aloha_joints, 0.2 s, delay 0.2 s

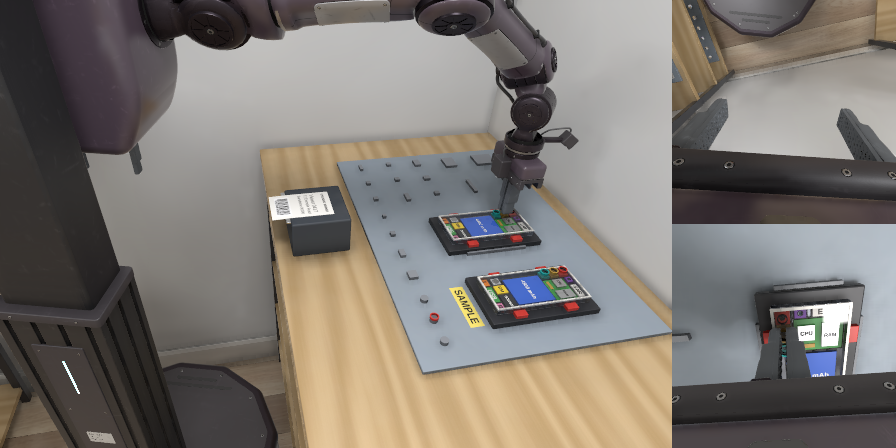R joints 30 99 -71 67 -55 22 -40, 232 -720 49, -1 0 -100, -96 -29 1, 4. L joints -28 -5 -12 134 -31 -109 37, 281 122 51, 0 0 -100, 0 100 0, 110. Torso joints 786. Base. Camera -590 -437 588, 80 6 -60, 9 -100 2
[-0.492, -0.085, -0.202, 2.332, -0.534, -1.905, 0.649, 1.00, 0.530, 1.728, -1.234, 1.164, -0.960, 0.379, -0.706, 0.04, 0.786, 0.000, 0.000, 0.000]

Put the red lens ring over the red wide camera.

[-0.494, -0.084, -0.201, 2.334, -0.534, -1.903, 0.649, 1.00, 0.545, 1.832, -1.294, 1.296, -0.908, 0.394, -0.652, 0.27, 0.786, 0.000, 0.000, 0.000]
